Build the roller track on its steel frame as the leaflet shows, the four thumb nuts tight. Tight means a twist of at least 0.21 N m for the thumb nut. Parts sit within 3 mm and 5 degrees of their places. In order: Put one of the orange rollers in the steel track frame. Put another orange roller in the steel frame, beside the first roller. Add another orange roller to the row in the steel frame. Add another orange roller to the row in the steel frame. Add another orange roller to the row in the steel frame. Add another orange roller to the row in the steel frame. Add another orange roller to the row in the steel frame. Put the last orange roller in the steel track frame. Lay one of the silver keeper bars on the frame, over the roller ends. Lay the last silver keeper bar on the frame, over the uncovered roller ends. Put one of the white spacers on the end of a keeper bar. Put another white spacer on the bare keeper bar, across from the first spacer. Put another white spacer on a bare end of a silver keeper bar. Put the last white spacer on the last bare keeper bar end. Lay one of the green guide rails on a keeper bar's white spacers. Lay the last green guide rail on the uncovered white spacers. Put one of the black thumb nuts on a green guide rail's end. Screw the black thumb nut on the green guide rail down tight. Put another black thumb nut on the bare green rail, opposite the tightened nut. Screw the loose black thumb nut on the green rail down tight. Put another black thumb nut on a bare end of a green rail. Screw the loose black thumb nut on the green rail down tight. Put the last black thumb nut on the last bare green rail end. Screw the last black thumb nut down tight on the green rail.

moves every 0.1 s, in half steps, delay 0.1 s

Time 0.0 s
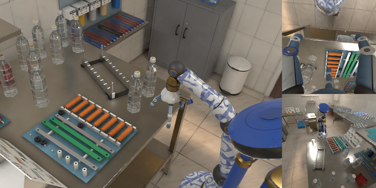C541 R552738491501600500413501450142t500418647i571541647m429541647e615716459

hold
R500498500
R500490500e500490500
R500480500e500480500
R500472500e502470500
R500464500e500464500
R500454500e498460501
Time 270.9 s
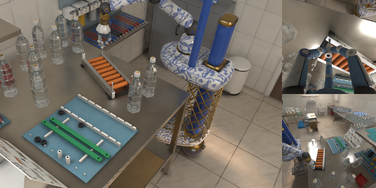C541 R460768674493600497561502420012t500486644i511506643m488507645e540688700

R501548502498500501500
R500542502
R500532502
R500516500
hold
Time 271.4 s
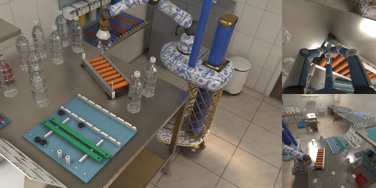C541 R460778675493600495561501420012t500486644i511506643m488507645e538691702

hold
Rt501519488i478483482
Rt500515491i483487487m514492492
Rt500505498i494495497m505497498
R500502500t500499500i501500500m500501500
Rt500499500i501500500m499501500
Rt500499500i501500500m499501500
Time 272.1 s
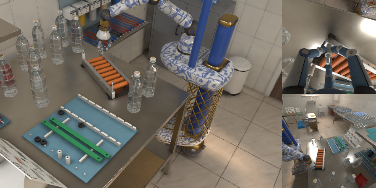C541 R460778675492600495561501420015t500484645i513507644m486508646e538691702

R500500500t500498500i501501500m498501500
R500494500t500494500i505503500m494504500
R500474500t500492501i508505502m493504501
R502450500500504500500
R504416499499522498500t500497501m496502501
R507388498497542497500
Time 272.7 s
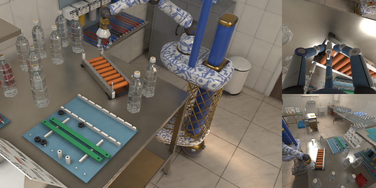C541 R460773675492600496560501420031t500476646i520511646m480512646e540689701

R514372495497564495500
R521368489495580495500t500499500
R533374484495586495500i501501500
R547378479496588493500
R566392469496584493500
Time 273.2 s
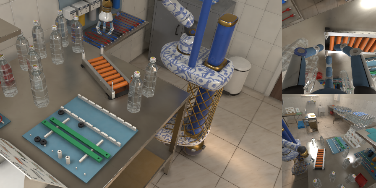C541 R464741673493600497504497400035t500474646i522513646m478513647e547679696

R578412462495572495500
R572444469497550495500
R555472479499530496500
R528492488
hold
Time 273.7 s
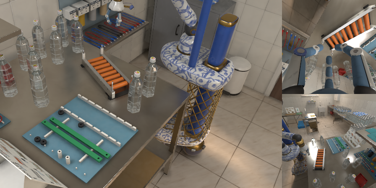C541 R481721665494600497451495413036t500474646i522513646m478513647e561667692

hold
hold
B498500500
B492500500
R502500499 B484500501
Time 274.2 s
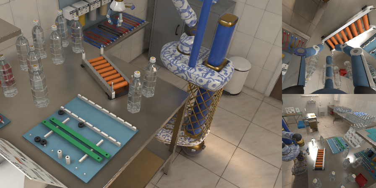C541 R482721664495600497450495414036t500474646i522513646m478513647e562666692

B475500501
B467500501
B459499501
B452499501
B445500502
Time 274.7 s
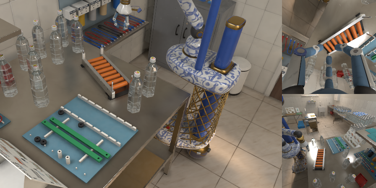C541 R494722655495600497450495413036t500474646i522513646m478513647e574666683

B440500502
B436499502
B431499502
B430499502
B429500502
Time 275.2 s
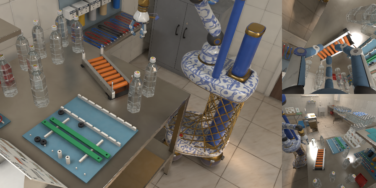C541 R521721635495600497451495413036t500474646i522513646m478513647e600666663

B428500502
B429499502
B432499503
B436499502
B441500502
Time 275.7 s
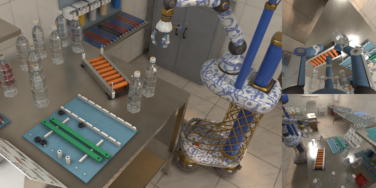C541 R554721609495600497451495413036t500474646i522513646m478513647e636666637

B445500502
B451500501
B459499501
B467499501
B475500501
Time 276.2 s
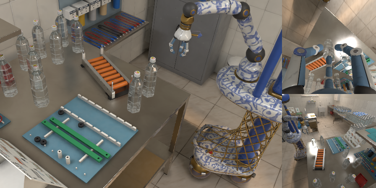C541 R575721594495600498452496412036t500474646i522513646m478513647e654666624

B483500501
hold
B498501500
B500504500
B501507500
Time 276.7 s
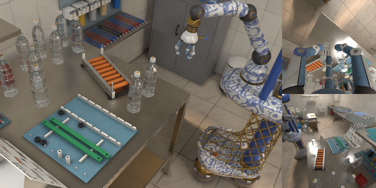C541 R581721590495600497452495412036t500474646i522513646m478513647e660666619

B501510500
B501513500
B501516500
B501519500
B501521500
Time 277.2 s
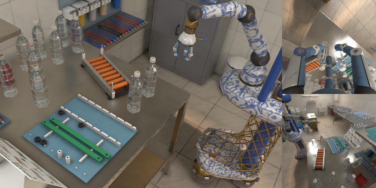C541 R577721585495600497452495412036t500474646i522513646m478513647e656666615

B502524501
B502528501
B502531501
B502533500
B502534500
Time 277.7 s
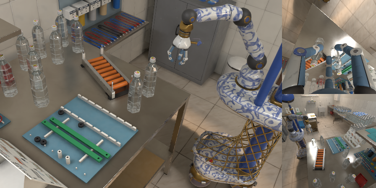C541 R568721574495600497452495412036t500474646i522513646m478513647e647666604

B502538501
B502540501
B502541501
B502543501
B502545501
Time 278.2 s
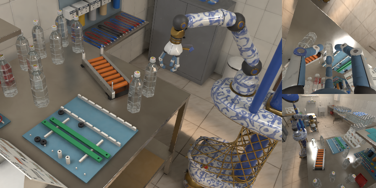C541 R556721558495600497453495412036t500474646i522513646m478513647e635666588

B502547501
B503548501
B503549501
B503551501
B503551501
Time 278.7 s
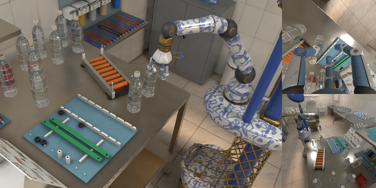C541 R540721537495600497453495412036t500474646i522513646m478513647e619666568

B503553501
B502553501
B502553501
B503553501
B503553501
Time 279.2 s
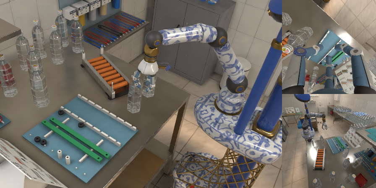C541 R523721514495600497453495412036t500474646i522513646m478513647e602666545

B503553501
B503553501
B503552501
B503551500
B503551501
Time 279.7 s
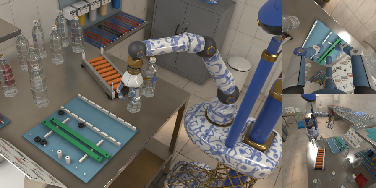C541 R504721489495600497453496412036t500474646i522513646m478513647e581666518

B502550501
B502547501
B503547501
B503545501
B502543501
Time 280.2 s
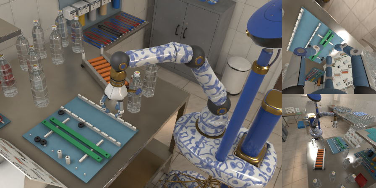C541 R490721470495600497454495411036t500474646i522513646m478513647e568666501

B502541501
B502540501
B502538500
B502535500
B502533501
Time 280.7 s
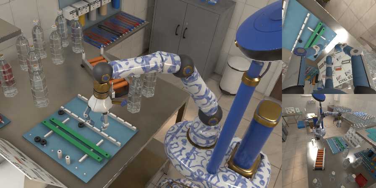C541 R476722452496600497454496411036t500474646i522513646m478513647e555666484

B502530501
B501527500
B501524500
B501522501
B501519501
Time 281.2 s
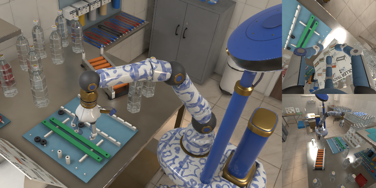C541 R467721440495600497454496411036t500474646i522513646m478513647e546666471

B501516500
B501513500
B501510500
B500507500
hold
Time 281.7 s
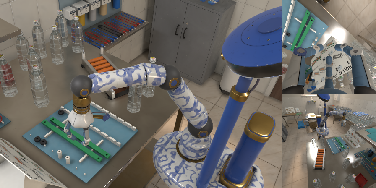C541 R462722433495600497454496411036t500474646i522513646m478513647e541666465

hold
hold
hold
hold
hold
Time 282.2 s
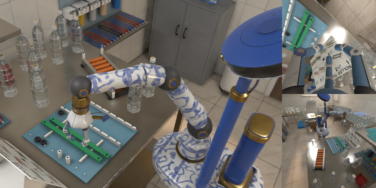C541 R462721432495600497454496411036t500474646i522513646m478513647e540666464

hold
R492516508500510500500
R483534518498524500500
R474552530499546498500
R468564537499564498500
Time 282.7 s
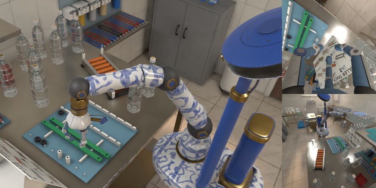C541 R459726435496600497444495418036t500474646i522513646m478513647e539667465

R468568537497574497500
R468564535497578497500
R471562532499580498500
R474562530499582498500
R476560529499582498500
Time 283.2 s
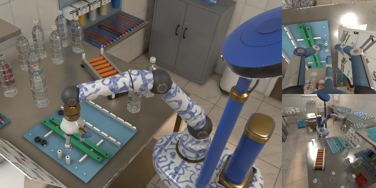C541 R451744445497600498403497474036t500474646i522513646m478513647e533672465

R476558529499580498500
R475558527499580498500
R477560527500580498500
R477564527500580500500
R477570527500580500500
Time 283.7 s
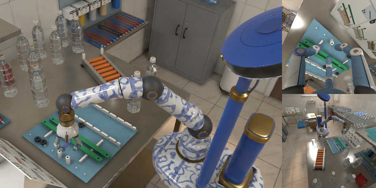C541 R445761452500600499412500548036t500474646i522513646m478513647e526679463

R477574525500574500500
R480576522500568500500
R488566515500552500500
R494548509500532500500
R497526503500514500500
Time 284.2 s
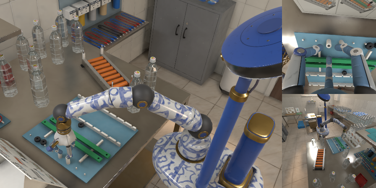C541 R441779458500600500454500589036t500474646i522513646m478513647e518689462

R500506500500504500500
hold
hold
hold
R504510499500498502500
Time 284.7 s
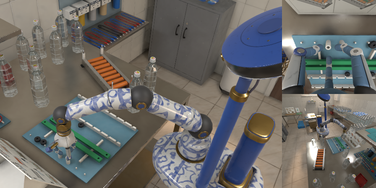C541 R440781458500600500458500591036t500474646i522513646m478513647e517690461

R506522500501496502500
R504528499
R502530500
R500526500
R500522500
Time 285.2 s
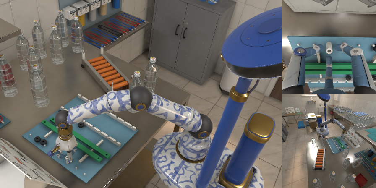C541 R441788458500600501456499590036t500474646i522513646m478513647e516692461

R500512500
R500504500
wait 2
Rt500504501i496498501m505497500
Rt500510501i491495501m510494500
Rt500509500i493495500m507496500
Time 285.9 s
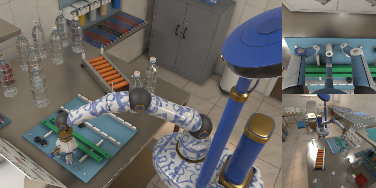C541 R441790458499600501456499590031t500476647i521512647m480512647e516693461

Rt500507497i491494496m509495496
Rt500503500i497498500m502499500
Rt500504499i495497498m505497498
Rt500512495i485492492m514492492
Rt500519489i476486483m524486483
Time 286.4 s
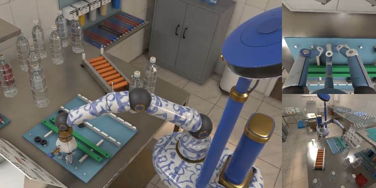C541 R441790458499600501456499590015t500484646i514508647m487508646e516693461

Rt500517491i479488486m521488486
Rt500515492i481489488m518490489
Rt500514493i482489489
Ri483490489m516490490
Rt500513493
R500488500m516491490
R500468500
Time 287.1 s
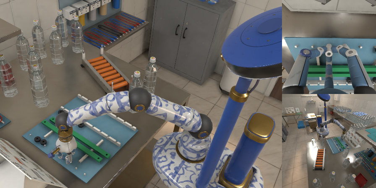C541 R441790458499600501456499590012t500486646i513507645m488507645e516693461

R506438510
R513410524
R524398545
R534400569
R544412586
